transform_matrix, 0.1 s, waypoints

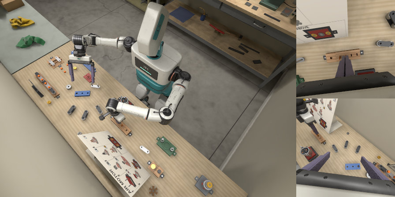R 481 -272 222, 47 34 -82, 58 -81 0, 128. L 503 62 71, 0 0 -100, -5 -100 0, 2. Base. Camera 700 456 1151, -38 -29 -88, -65 76 3
right matrix: 0.667 0.580 0.468 0.481 0.473 -0.815 0.336 -0.272 0.576 -0.002 -0.818 0.222; gripper: 0.128
left matrix: 0.999 -0.046 -0.002 0.503 -0.046 -0.999 -0.003 0.062 -0.002 0.003 -1.000 0.071; gripper: 0.002
base: 0.000 0.000 0.000

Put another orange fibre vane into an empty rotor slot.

right matrix: 0.667 0.580 0.468 0.480 0.473 -0.815 0.336 -0.272 0.576 -0.002 -0.818 0.222
left matrix: 0.999 -0.047 -0.003 0.500 -0.047 -0.999 -0.001 0.060 -0.003 0.001 -1.000 0.118; gripper: 0.000
